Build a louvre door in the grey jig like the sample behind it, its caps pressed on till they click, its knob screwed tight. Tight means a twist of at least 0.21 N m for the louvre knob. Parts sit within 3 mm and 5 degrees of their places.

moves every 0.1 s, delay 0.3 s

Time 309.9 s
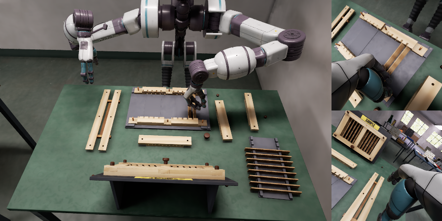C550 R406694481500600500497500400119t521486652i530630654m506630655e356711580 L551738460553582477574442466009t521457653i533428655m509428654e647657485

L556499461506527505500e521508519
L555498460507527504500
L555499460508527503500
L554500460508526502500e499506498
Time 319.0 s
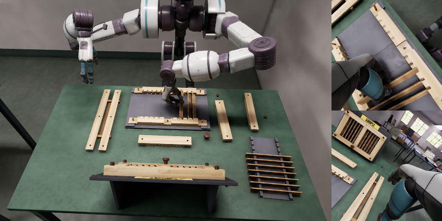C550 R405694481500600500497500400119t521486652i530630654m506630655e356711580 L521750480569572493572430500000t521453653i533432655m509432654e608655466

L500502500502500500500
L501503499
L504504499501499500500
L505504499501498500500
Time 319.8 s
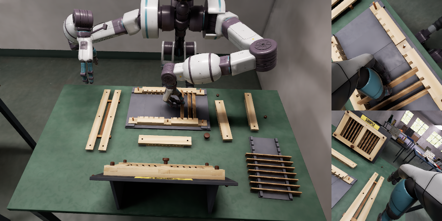C550 R405694481500600500497500400119t521486652i530630654m506630655e356711580 L522753480569572497572431497000t521453653i533432655m509432654e610658466

Lt500492497i499505498m500504498
Lt500499500i500501500m500501500
Lt500501500i500499500m500499500
Li500499500
Lt500501500i500499500m500499500
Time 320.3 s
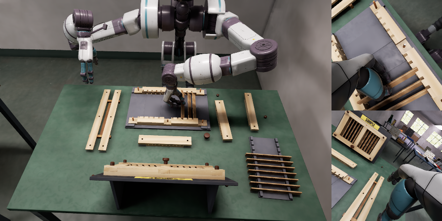C550 R405694481500600500497500400119t521486652i530630654m506630655e356711580 L523753480569572498572431497000t521453653i533432655m509432654e610658466

Li500499500m500499500
Lt500502500i500498500m500498500
hold
hold
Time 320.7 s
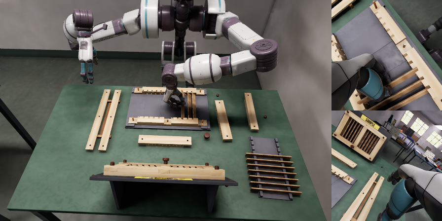C550 R405694481500600500497500400119t521486652i530630654m506630655e356711580 L523753480569572498572431497004t521455653i534430655m509430655e610658466

Lt501500500i500498500m500499500
L496496500
L489488501
L484478501500499500500e487485499
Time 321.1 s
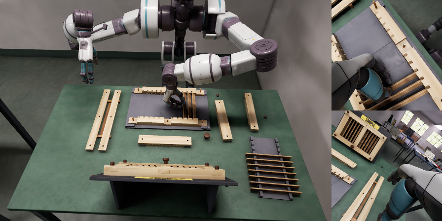C550 R405694481500600500497500400119t521486652i530630654m506630655e356711580 L523753480569572498572431497008t521457653i534429655m509428655e610658466

L485469500500498500500
L498468488500495502500
L518475469500492503500
L536485452500488504500e550496516
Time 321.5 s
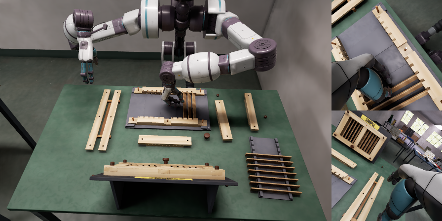C550 R406694481500600500497500400119t521486652i530630654m506630655e356711580 L519748480569572498572431498009t522456653i534427655m509428655e607656466

L545493444500486505500e551503518
L546498444499485505500e550507519
L545499444499484505500e545508519
L544499445498483505500e540507519
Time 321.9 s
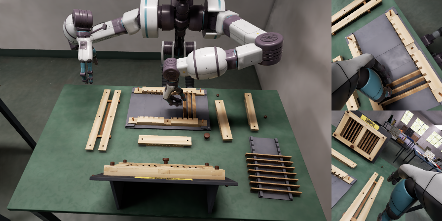C550 R405694481500600500497500400119t521486652i530630654m506630655e356711580 L524738470566575505574433506009t522456653i534427655m509428655e617651470

L545499444497482506500e537509519
L546499445497482506500e533510518
L547500445496481506500e529509517
L546499445496480506500e524508515
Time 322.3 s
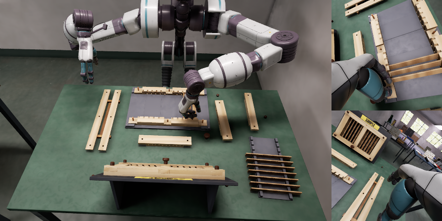C550 R405694481500600500497500400119t521486652i530630654m506630655e356711580 L542738448558579518576439523009t522456653i534427655m509428655e636654478

L546499445495480506500e520507513
L545500445494480505500e516506511
L545499445494480505500e513506509
L545499446494480505500e509505506
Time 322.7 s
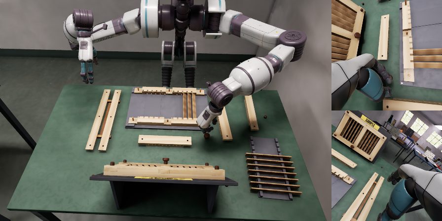C550 R406693481500600500497500400119t521486652i530630654m506630655e356711580 L561737426544585529571447546009t522456653i534427655m509428655e647658485

L546499446493480504500
L545499446493480503500
L544500446493481503500
L544499446493482503500e495504496
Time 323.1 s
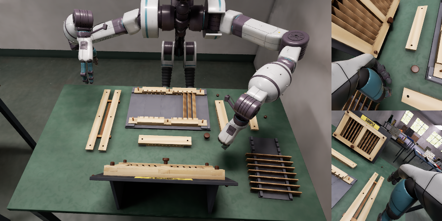C550 R405694481500600500497500400119t521486652i530630654m506630655e356711580 L579737405528590534559456568009t522456653i534427655m509428655e653661489

L544500447492483502500
L544499447493483501500
L544501447493484501500
L542502447494486500500e473509480
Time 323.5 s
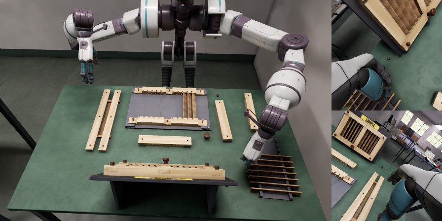C550 R405694481500600500497500400119t521486652i530630654m506630655e356711580 L597737383515594532540465585009t522456653i534427655m509428655e652664488

L539508450494488500500e468512477
L530515459495490499500e468514480
L519525474496493499500
L508529487497496499500
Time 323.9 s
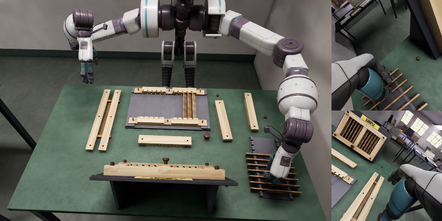C550 R406694481500600500497500400119t521486652i530630654m506630655e356711580 L616737362506596527520472594009t522456653i534427655m509428655e645668482

L502530496
L499522499
L498512500499500499500
hold
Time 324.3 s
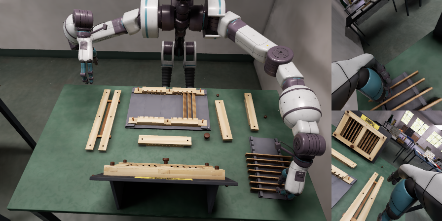C550 R405694481500600500497500400119t521486652i530630654m506630655e356711580 L625746351503597524510476597009t522456653i534427655m509428655e635674475

L499500500
hold
L500501500
L499506500497500501500
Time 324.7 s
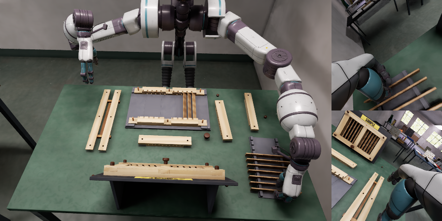C550 R405694481500600500497500400119t521486652i530630654m506630655e356711580 L625751350504597523509477597009t522456653i534427655m509428655e635677475

L497511501495500501500
L498514502
L498512501
L500507500
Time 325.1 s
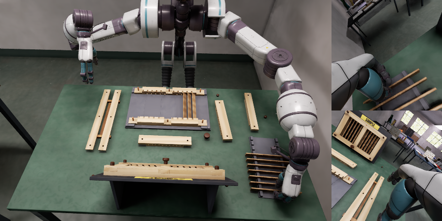C550 R405694481500600500497500400119t521486652i530630654m506630655e356711580 L624753350503598520509480597009t522456653i534427655m509428655e636678476

hold
L500500500
hold
hold
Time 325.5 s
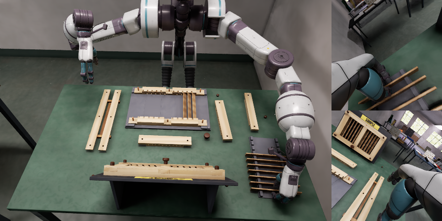C550 R405694481500600500497500400119t521486652i530630654m506630655e356711580 L624757350503598518509482598009t522456653i534427655m509428655e638680478

Lt500497500i500505499m500504499
Lt500495500i500507499m500506499
Lm500505500
Lt500499500i499500500m500500499
Lt501493497i499502498m500502498
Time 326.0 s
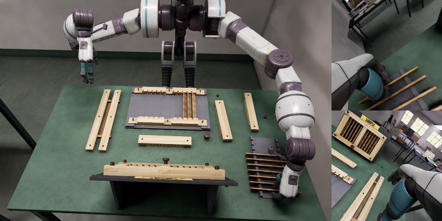C550 R405694481500600500497500400119t521486652i530630654m506630655e356711580 L624757351503598518509482598008t522456653i534428655m509428655e638680478

Lt501486495i498506498m499505497
Lt502483494i499508497m499508497
hold
Li499509497m500508496
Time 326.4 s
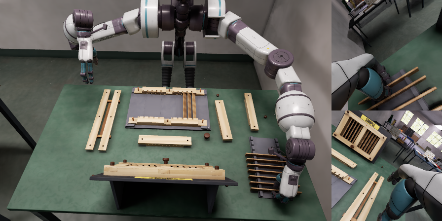C550 R405694481500600500497500400119t521486652i530630654m506630655e356711580 L624757351503598518509482598004t522454653i533430655m509430654e638680478

hold
hold
L500491500t501485495
L500482500e502488502
L500474500e502484501
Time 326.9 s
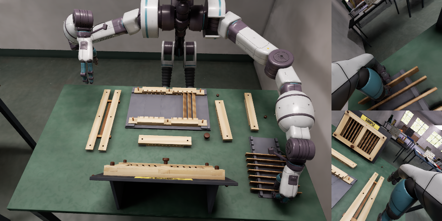C550 R405694481500600500497500400119t521486652i530630654m506630655e356711580 L624757350503598518509482598000t522452653i534431655m509431654e638680478

L499471502501501500500e502485502
L492465509502505500500e507482504
L483462518503508500500e513478507
L471471531504510499500e520479513
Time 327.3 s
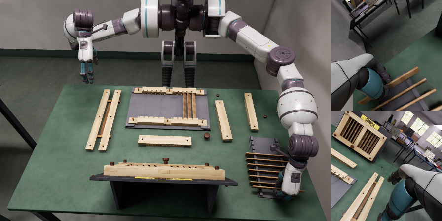C550 R405694481500600500497500400119t521486652i530630654m506630655e356711580 L624750351503598518509482598000t522452653i534432655m509431654e639676478

L462486543505512499500e524484517
L456496550506514499500e523489517
L454498551507515499500e517492513
L453499551508516498500e510493508
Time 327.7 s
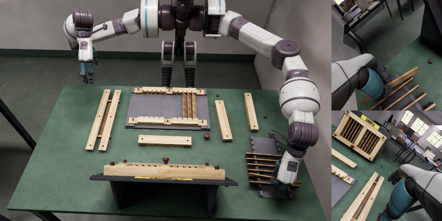C550 R405694481500600500497500400119t521486652i530630654m506630655e356711580 L616737359506598521520478595000t522452653i534432655m509431654e644668482

L453500551508517498500e506493505
L454499551508518497500e503494503
L454500551508519497500e499493499
L453499551508519496500
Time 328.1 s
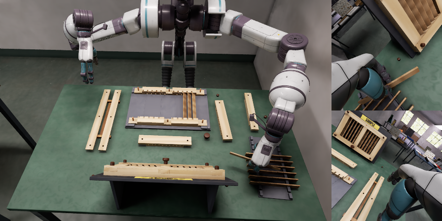C550 R406694481500600500497500400119t521486652i530630654m506630655e356711580 L598736380514595527539469587000t522452653i534432655m510431654e652664488

L453499552508519496500
L452499552507520495500e489492493
L452499552507520494500
L452499552506520494500
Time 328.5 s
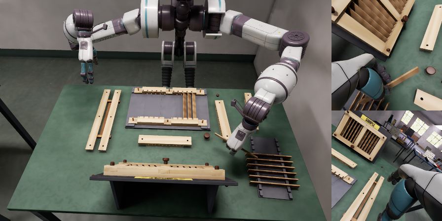C550 R406694481500600500497500400119t521486652i530630654m506630655e356711580 L580736400527591530557459571000t522452653i534432655m510431654e653661489

L452500552506520494500e478492486
L453500553505519494500e475490485
L452499554505519493500e470489483
L452499554504519493500e467491482
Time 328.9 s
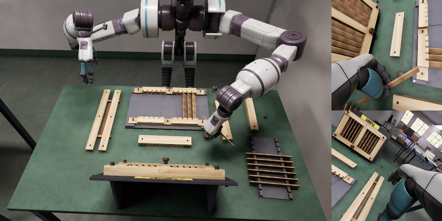C550 R405694481500600500497500400119t521486652i530630654m506630655e356711580 L562735421542586527571450550000t522452653i534432655m510431654e648658485

L453500554504518493500e463493481
L453500553503517494500e459492481
L453500554503516494500e457489482
L454499554502515494500
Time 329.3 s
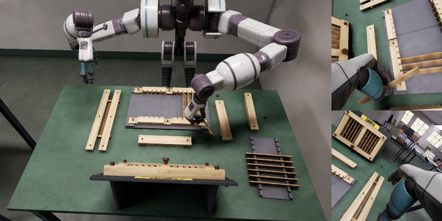C550 R405694481500600500497500400119t521486652i530630654m506630655e356711580 L543734441557580518575440527000t522452653i534432655m510431654e637654479

L455500554502513494500
L457503551501512495500e448495485
L462508547501510496500e450496488
L475518535501508497500
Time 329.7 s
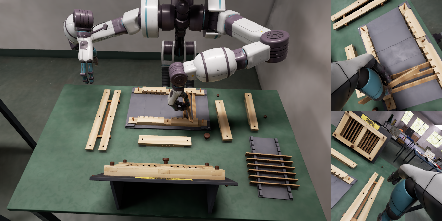C550 R406694481500600500497500400119t521486652i530630654m506630655e356711580 L525734462567574507574433509000t522452653i534432655m510431654e620649471

L489525521501505499500
L501528508500502500500
L506526502
L505517500
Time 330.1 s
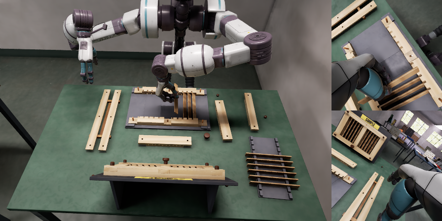C550 R405694481500600500496500400119t521486652i530630654m506630655e356711580 L512738478572570498570428498000t522452653i534432655m510431654e600648466

hold
Lt502485495
hold
hold
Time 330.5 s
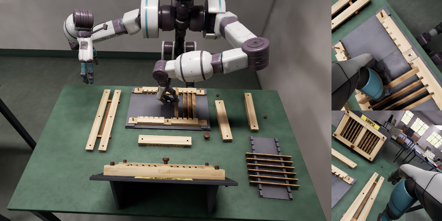C550 R406694481500600500497500400119t521486652i530630654m506630655e356711580 L513747479571570497570429498000t522452653i534432655m510431654e599654464

L499502499499501501500
L499503499497501502500
L500505500
L501504500498500500500
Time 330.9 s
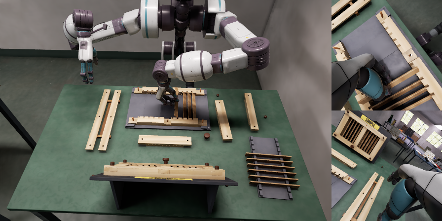C550 R405694481500600500497500400119t521486652i530630654m506630655e356711580 L513747479571570497570429498000t522452653i534432655m510431654e599655464

L500504500498500500500e497497500
L500503500
L500503501
L502504502499501500500
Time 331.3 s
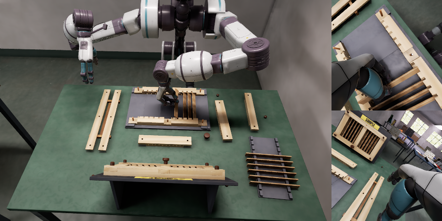C550 R405694481500600500497500400119t521486652i530630654m506630655e356711580 L513749479570571494571430499000t522452653i534432655m510431654e600655464

L502502502
L502501503
L501501502501500500500
L501502501502500500500
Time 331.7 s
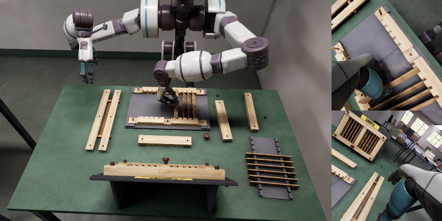C550 R405694481500600500497500400119t521486652i530630654m506630655e356711580 L514750479570571492571430500000t522452653i534432655m510431654e599654464

L500502500503500500500
L499502500503500500500
L500502499
L502503499501499500500
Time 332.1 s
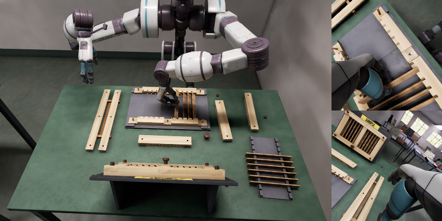C550 R405694481500600500497500400119t521486652i530630654m506630655e356711580 L514751480570571493571430499000t522452653i534432655m510431654e600655464

L504504499501499500500
L505505498501499500500
L504503499501499500500
hold
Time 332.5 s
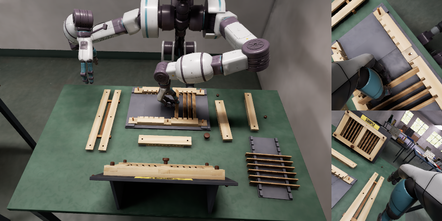C550 R405694481500600500497500400119t521486652i530630654m506630655e356711580 L514752479570571495571430498000t522452653i534432655m509431654e600656464

L500500500
hold
hold
Lt501492498i499504499m499504499
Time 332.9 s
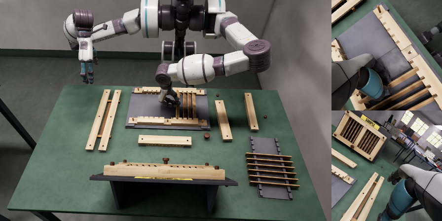C550 R406694481500600500497500400119t521486652i530630654m506630655e356711580 L516753479570571497571430498000t522452653i534432655m510431654e602657464

Lt499500500i500501500m500501500
Lt500501500i500499500m500499500
hold
Lt500500499i500499499m500499499
Lt500501500i500499500m500499500
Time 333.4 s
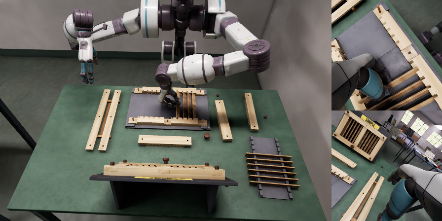C550 R405694481500600500497500400119t521486652i530630654m506630655e356711580 L515753479570571497571430498002t522453653i534431655m509431655e602658464

Lt500501500i500498500m500498500
Lm500499500
L496496500i500498500
L489488501
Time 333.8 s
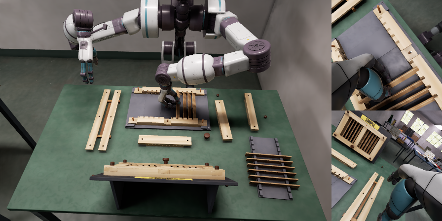C550 R405694481500600500497500400119t521486652i530630654m506630655e356711580 L515753479570571497571430498005t522455653i534430654m510429654e602657464

L484478501500499500500t500501500i499499500m500499500e489485500
L485469500500497501500
L498468489500495502500
L520475471500492503500
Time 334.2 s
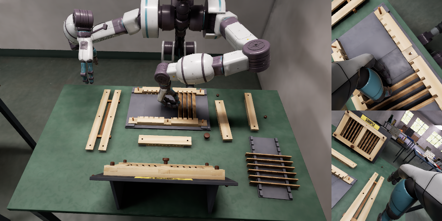C550 R406694481500600500497500400119t521486652i530630654m506630655e356711580 L514751479570571497571430498007t522455653i534428655m510428654e600657464

L539485455500488504500e552498513
L548493447500486505500e558503516
L549498447499485506500e555506518
L548499447499484506500e553506520
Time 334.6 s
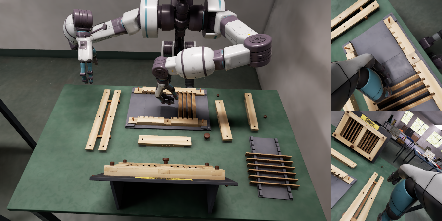C550 R405694481500600500497500400119t521486652i530630654m506630655e356711580 L513739475568573501573432502009t522456653i533427655m510427654e604651466

L547499448498483506500e547508520
L548498447497482506500e544507521
L549499448497482506500e541510521
L550500448496481507500e537509521
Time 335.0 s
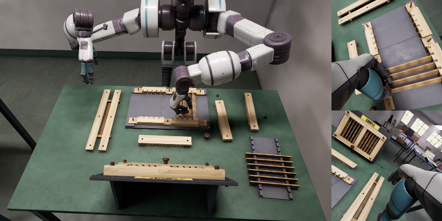C550 R406694481500600500497500400119t521486652i530630654m506630655e356711580 L532738455560578515576438519009t522456653i533427655m510427654e627653474

L549500448496480506500e531507519
L549498448495480506500e526506517
L548499449495480506500e524509516
L549499449494479506500e521508515
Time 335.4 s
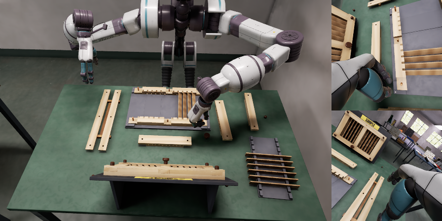C550 R406694481500600500497500400119t521486652i530630654m506630655e356711580 L551738434548584526574446540009t522456653i533427655m510427654e643657482

L549500449493479505500e517508512
L549499449493480504500e513506510
L548499450493481504500e509504507
L547499450493481504500
